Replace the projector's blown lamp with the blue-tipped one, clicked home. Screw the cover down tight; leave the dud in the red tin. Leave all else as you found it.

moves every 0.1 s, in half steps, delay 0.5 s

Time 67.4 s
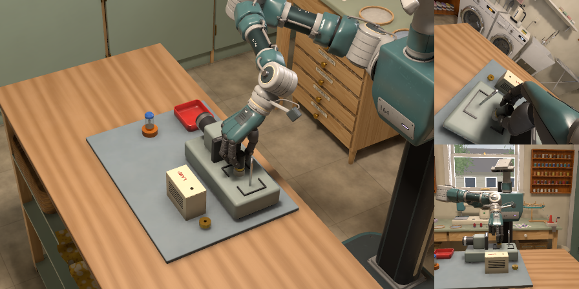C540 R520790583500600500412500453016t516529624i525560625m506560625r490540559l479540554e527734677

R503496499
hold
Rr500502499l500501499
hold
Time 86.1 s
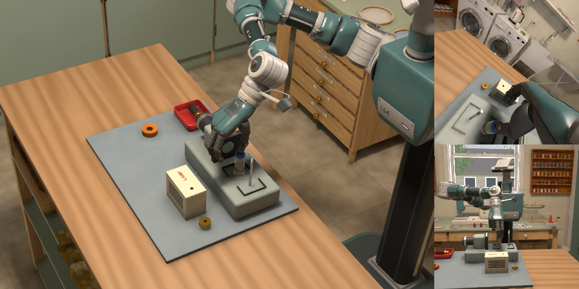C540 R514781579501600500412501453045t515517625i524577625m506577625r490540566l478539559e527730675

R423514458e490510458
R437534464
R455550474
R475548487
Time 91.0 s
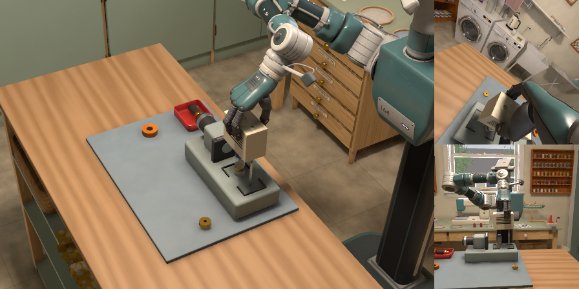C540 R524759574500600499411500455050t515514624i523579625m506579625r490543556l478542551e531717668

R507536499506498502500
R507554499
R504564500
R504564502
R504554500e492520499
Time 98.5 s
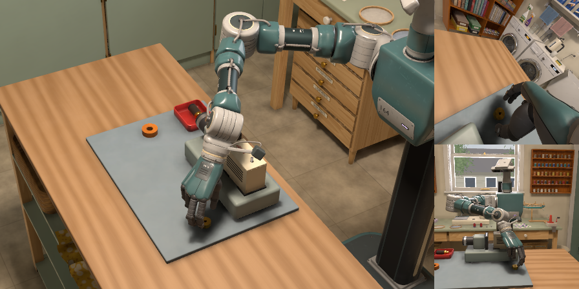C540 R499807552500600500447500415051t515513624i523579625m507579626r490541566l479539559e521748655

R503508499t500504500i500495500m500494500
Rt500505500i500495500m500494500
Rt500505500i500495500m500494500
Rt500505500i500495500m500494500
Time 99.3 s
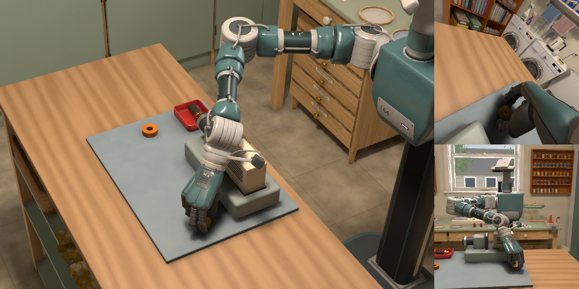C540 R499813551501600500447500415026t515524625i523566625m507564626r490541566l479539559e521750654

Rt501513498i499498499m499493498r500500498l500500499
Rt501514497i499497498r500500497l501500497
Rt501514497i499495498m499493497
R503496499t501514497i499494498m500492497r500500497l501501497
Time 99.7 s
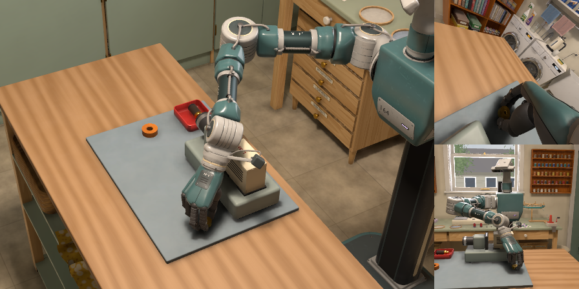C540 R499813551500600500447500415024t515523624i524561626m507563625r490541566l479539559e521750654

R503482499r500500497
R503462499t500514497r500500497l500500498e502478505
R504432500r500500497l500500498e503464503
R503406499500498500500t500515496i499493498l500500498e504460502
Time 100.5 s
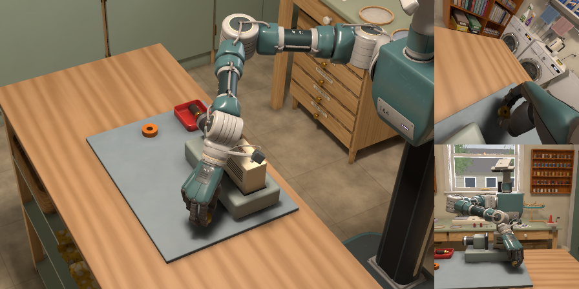C540 R499805552501600500447500415020t515526624i523561625m506562626r490540560l479540554e522746655

R520430513500410500500t501519495i499492497
R534440521500400500500r499501499
R546454529500396500500t501518495r500501499
R555468535500394500500
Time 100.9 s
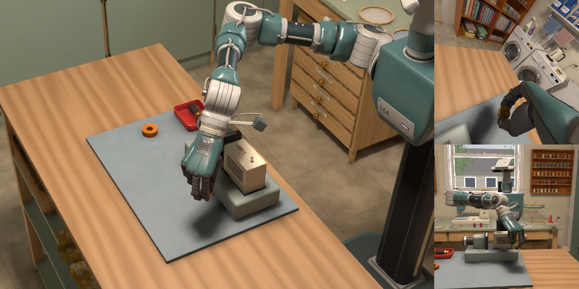C540 R500783552500600501466501406020t515526624i523561625m507562626r491541557l479541552e522739656

R563482541500394500500
R570492546500394500500e502506466
R572504551503404499500e501506477
R572514549503424499500e499514493
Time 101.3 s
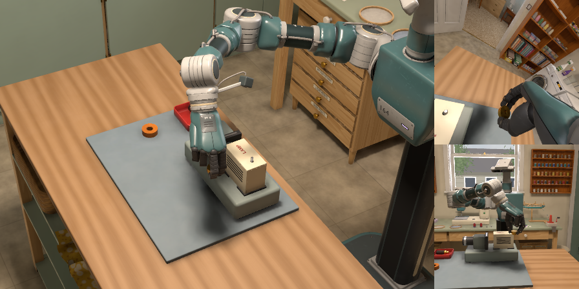C540 R506769557500600500537500407020t515526625i524560625m506562626r490542556l478542551e522742651

R554524537502452501500e498518506
R527528518502480501500
R510524507
R504514500
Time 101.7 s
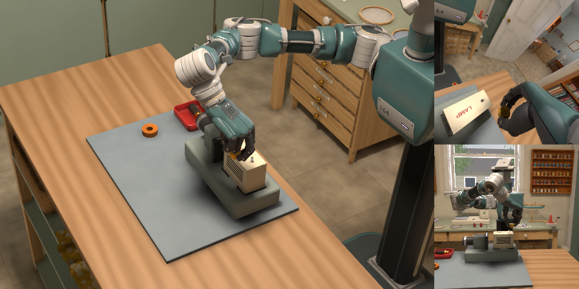C540 R520767566500600499591500459020t515526625i524560625m506562626r490543556l478542551e522744645

R503506499
hold
hold
R504502500
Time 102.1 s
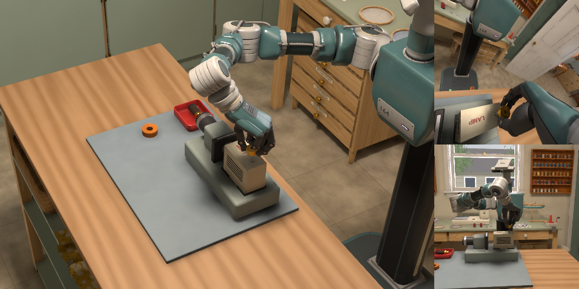C540 R527772572500600499598500480020t515526625i524560625m506562626r490543556l478542551e522747647

R506504501
R506506501
R504508502m500489495
R504510502
R503510499
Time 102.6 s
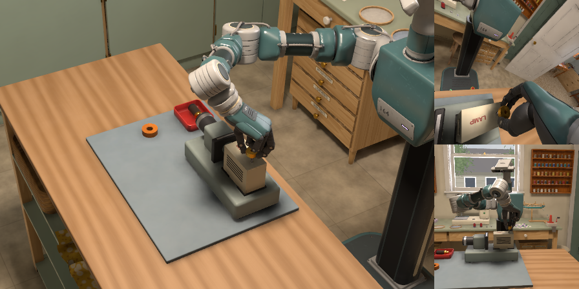C540 R526773572500600500598500479020t515526625i524560625m506562626r490543556l478542551e522748647

R503508499
R503508499
R504510500
hold
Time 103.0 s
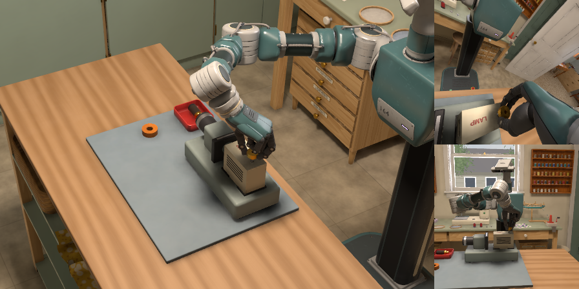C540 R527775572500600500598500479020t515526625i524560625m507562626r490543556l478542551e522749648

hold
hold
R503502499500506500500
R501500498500514500500
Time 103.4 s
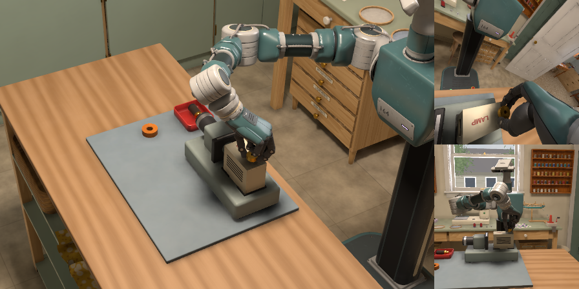C540 R527777572500600500598500479020t515526625i524560625m507562625r490543556l478542551e521750648

R501500498500528500500
R501502498500544500500e498498539
R501502498500550500500
R501500498500546500500
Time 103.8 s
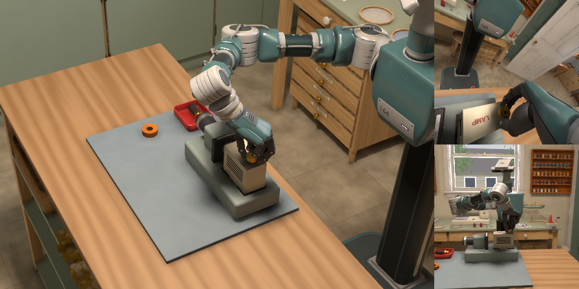C540 R527777572500600500597500478020t515526625i524560625m507561625r490543556l478542551e521750649

R501502498500540500500
R501502498500538500500
R500500500500538500500
R500500500500540500500e505492535
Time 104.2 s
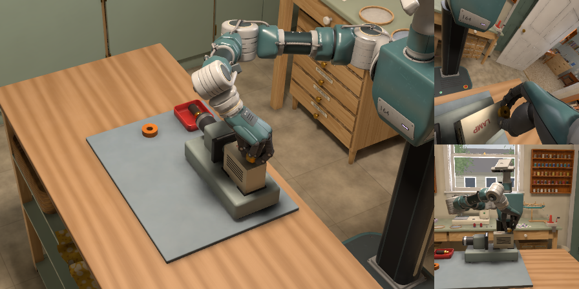C540 R527777572500600500587500451020t515526625i524560625m507561625r490543556l478542551e521750656

R500502500500556500500
R500500500502582501500t502519495i498493498
R500500500500598500500e516458557
R500500500499598502500
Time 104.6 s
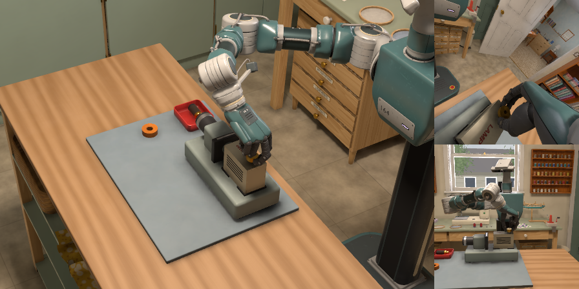C540 R527777571500600500569500428020t515526624i524560625m507562625r490543556l478542551e522750663

R502500501499594502500
R502502501500594500500
R502502501500594500500
R503502499502586501500e491494461
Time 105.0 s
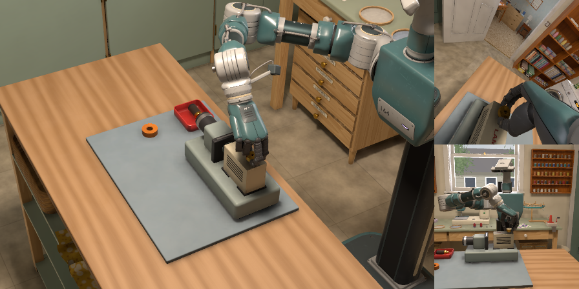C540 R527777571500600501520500402020t516526625i524561625m507562625r490543556l478542551e524745674

R503500499502574501500
R502500501502552501500
R504500502502526501500
hold
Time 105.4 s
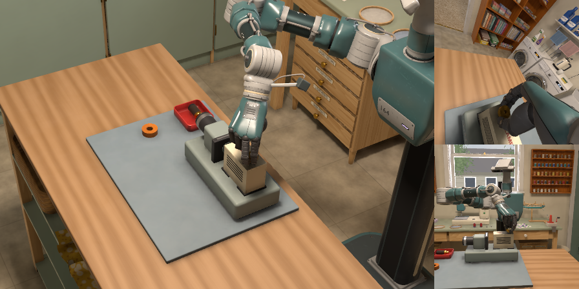C540 R526777571500600499451500413020t516527624i524561625m507562625r490543556l478542551e526737675

hold
R506500501t501514496i499494498m499491496
R508502501500498500500t500505499i500497499m500496499
R508502501500492500500t500499500i500501500m501500500
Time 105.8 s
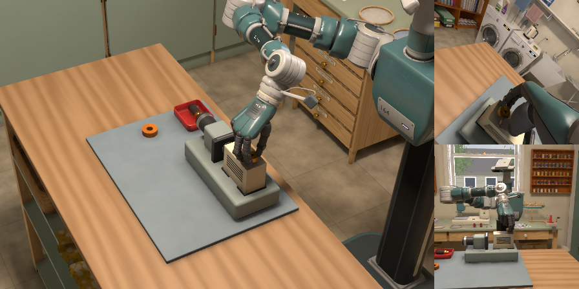C540 R526777571500600500422500438020t516527625i524561625m507562625r490543556l478542551e524736668

R506500501500482500500t500498500m500501500
R506502501502448501500t500497500i499501500
R504502500503414499500t500497500i500501500m500501500
R504500502501402498500t500495500i500505499m500505499r500500501l500500501
R503498499498404499500t500491500i500512499m500511499r500499504l501498503
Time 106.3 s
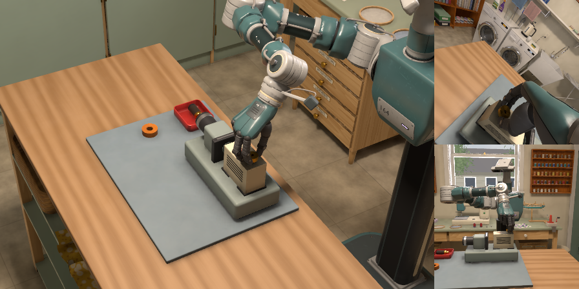C540 R526777571500600499422500438021t516527624i524562625m507563626r490543556l478542551e524736668

R501498498497404501500t500488500i499518499m499517499r500497505l501497504
R501498498497406501500t500493500i500512500m499511500r500498506l501498505e491548481
R501498498498404499500i500504500m500504500r500500504l500499504
R503500499500398500500m500499500r500500504l500500503
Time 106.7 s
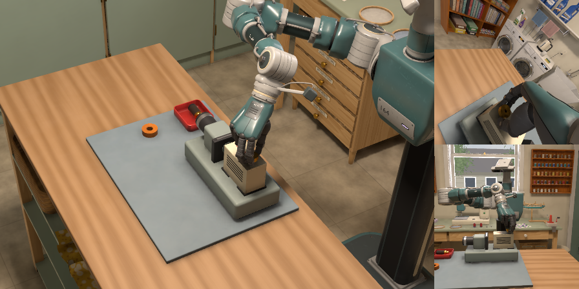C540 R526777572500600501457501410027t516524624i524566626m507566626r490543556l478542551e525742675

R503498499500394500500r500500502
R503500499500392500500r500500502l500500502
R503500499500392500500
R504498500499392502500r500500501
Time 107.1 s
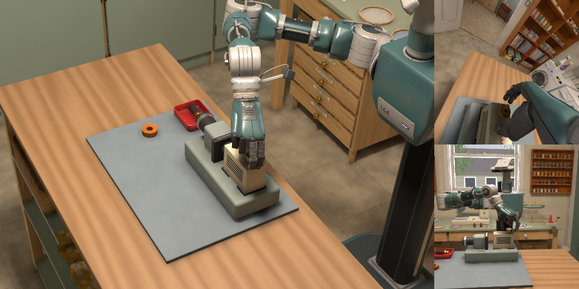C540 R527777572500600500527500404054t515513625i524582625m506582625r490540562l479539556e523751671

R504498500499398502500
R503498499501418503500
R502498501503444503500e511408465
R502498501501472503500
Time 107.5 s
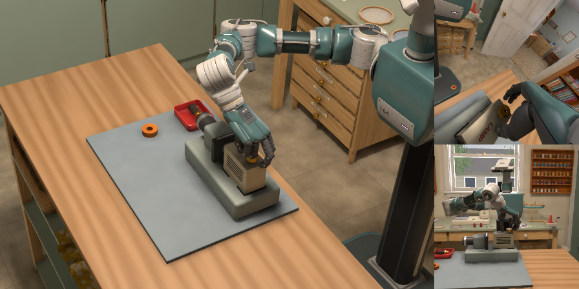C540 R526777572501600500588499452053t515513624i524581625m506581625r490540565l478539559e521754652

hold
hold
hold
hold
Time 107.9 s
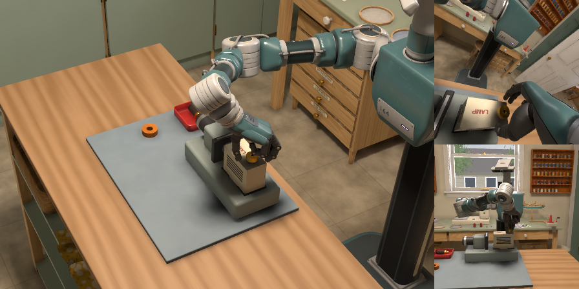C540 R527777571501600499598499518053t515513624i524581625m506581625r490540566l478539560e523746638

R524498526
R545498546e491500555
R554498537e494498543
R553498508t499501500e499498513
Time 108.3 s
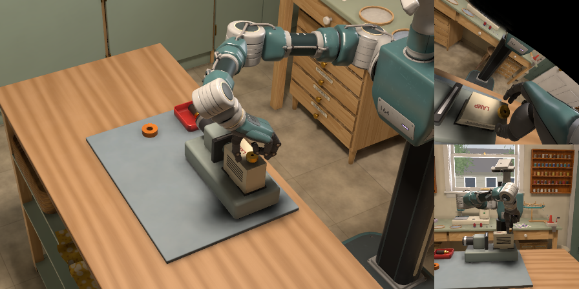C540 R526777572500600500597500525053t515513624i524581625m506581625r490540566l478539560e524742638

R540500474
R520500454
R490500452t493500499
R466502463t491494500
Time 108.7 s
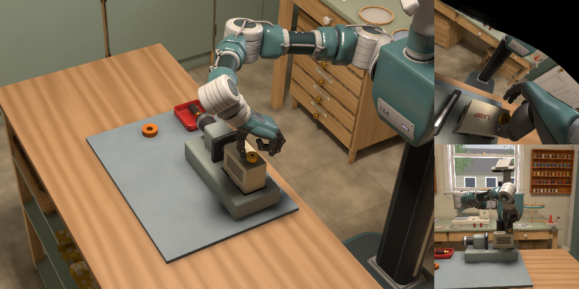C540 R532777578500600500597500525054t516512625i524581625m506581625r490540566l478539560e522742646

R452504494t493489500
R457504525t498487501
R483500545t501492500e494496539
R514498548t503496500
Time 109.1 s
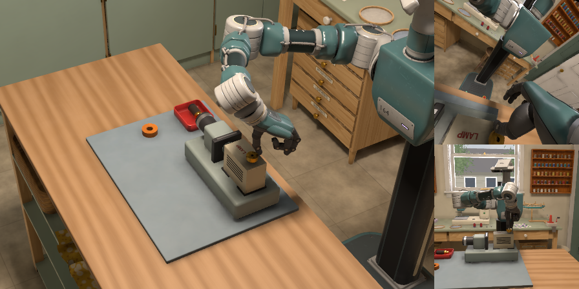C540 R539776573500600500597500524045t520521624i524581625m506581625r490540566l478539560e523742640

R538496528t503501500
R550498500t503503500
R541500472t502505500
R523500453t498506500
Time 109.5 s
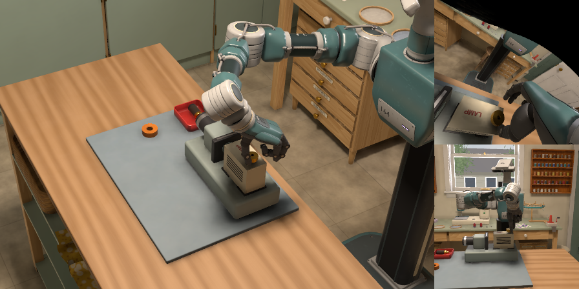C540 R530777573500600500597500525055t511511624i524581625m506581625r490540566l478539560e523742642

R493502451t492505500
R467502461t488498501e507494459
R452504490t488490501
R455504524t494485501
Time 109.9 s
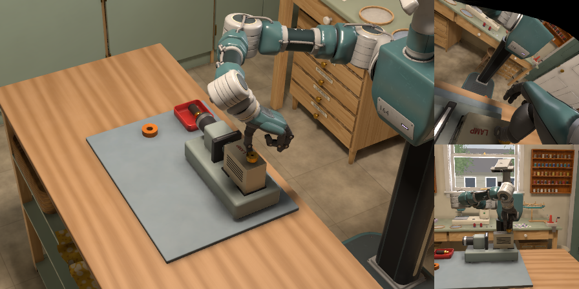C540 R537777578500600500597500524057t519508624i524581625m506581625r490540566l478539560e522742645

R480502546t499488501
R511498550t504493501
R537498529t505498500
R549498502t505503500
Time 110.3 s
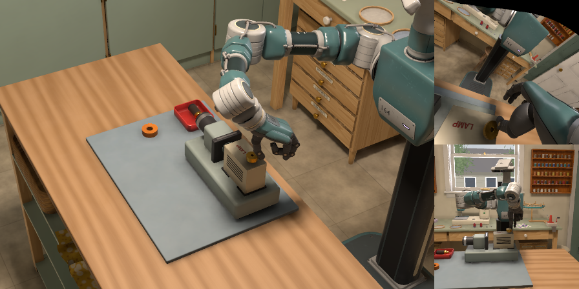C540 R535776569500600500597500525042t513524623i524581625m506581625r490540566l478539560e524742638

R541500472t503505500
R523500453t499508500e505496459
R494500449t492508500e507492453
R470502459t488504500
